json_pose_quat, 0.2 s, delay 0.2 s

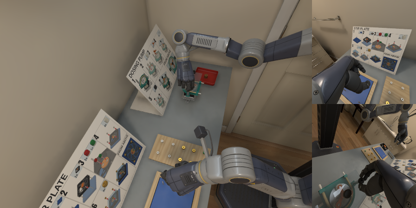R 569 -145 934, 0 0 -100, -50 86 0, 15, tips 14 30 124, 24 60 125, 7 59 126, -10 40 66, -21 39 60. L 497 285 1017, 37 -31 -88, -64 -77 0, 15, tips 15 -26 124, 15 -68 125, 6 -43 74, -10 -40 66, -21 -39 59. Base. Camera 422 451 1635, 30 -51 -81, -92 -38 -9
{"right": {"position": [0.569, -0.145, 0.934], "rotation": [0.002, 0.261, -0.965, 0.001], "gripper": 0.015, "thumb": [0.014, 0.030, 0.124], "index": [0.024, 0.060, 0.125], "middle": [0.007, 0.059, 0.126], "ring": [-0.010, 0.040, 0.066], "little": [-0.021, 0.039, 0.060]}, "left": {"position": [0.497, 0.285, 1.017], "rotation": [0.084, 0.911, -0.330, 0.232], "gripper": 0.015, "thumb": [0.015, -0.026, 0.124], "index": [0.015, -0.068, 0.125], "middle": [0.006, -0.043, 0.074], "ring": [-0.010, -0.040, 0.066], "little": [-0.021, -0.039, 0.059]}, "base": [0.000, 0.000, 0.000]}

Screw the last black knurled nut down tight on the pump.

{"right": {"position": [0.568, -0.146, 0.933], "rotation": [0.000, -0.077, -0.997, 0.001], "gripper": 0.000, "thumb": [0.015, 0.038, 0.123], "index": [0.023, 0.056, 0.125], "middle": [0.006, 0.056, 0.125], "ring": [-0.010, 0.040, 0.061], "little": [-0.021, 0.039, 0.056]}, "left": {"position": [0.497, 0.284, 1.017], "rotation": [0.083, 0.911, -0.330, 0.232], "thumb": [0.015, -0.025, 0.124], "index": [0.015, -0.067, 0.125], "little": [-0.022, -0.039, 0.059]}}
